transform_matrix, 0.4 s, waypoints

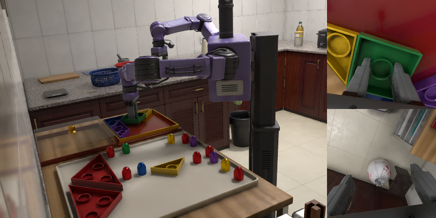R 400 -245 200, 0 0 -100, 36 93 0, 94. L 490 82 40, 0 0 -100, 4 100 0, 37. Base. Camera 94 1388 502, 18 -93 -31, -98 -16 -8
right matrix: -0.932 0.364 0.001 0.400 0.364 0.932 0.002 -0.245 0.000 0.002 -1.000 0.200; gripper: 0.094
left matrix: -0.999 0.044 -0.004 0.490 0.044 0.999 -0.002 0.082 0.004 -0.002 -1.000 0.040; gripper: 0.037
base: 0.000 0.000 0.000

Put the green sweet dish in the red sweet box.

left matrix: -0.999 0.043 -0.004 0.493 0.043 0.999 -0.002 0.080 0.004 -0.003 -1.000 0.029; gripper: 0.029
